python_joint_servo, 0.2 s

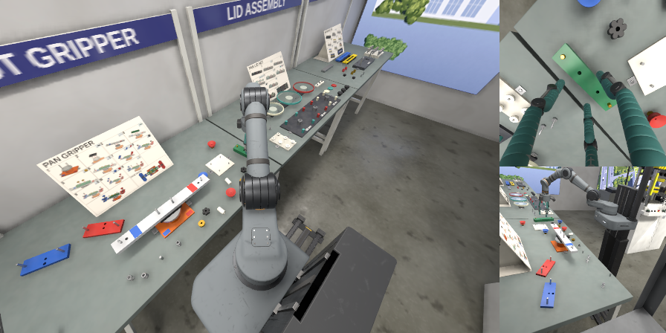R joints 46 -2 56 71 -17 62 -70, 507 -438 67, 0 -1 -100, -16 99 -1, 76. Torso joints 813. Base. Camera -7 113 793, 44 -47 -77, -73 -69 0
arm.servo_j([0.799, -0.034, 0.976, 1.231, -0.298, 1.084, -1.214])
arm.gripper.move(0.076)
torso.move(0.813)
base.move(0.000, 0.000, 0.000)

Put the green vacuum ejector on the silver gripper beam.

arm.servo_j([0.788, -0.033, 1.048, 1.153, -0.304, 1.104, -1.201])
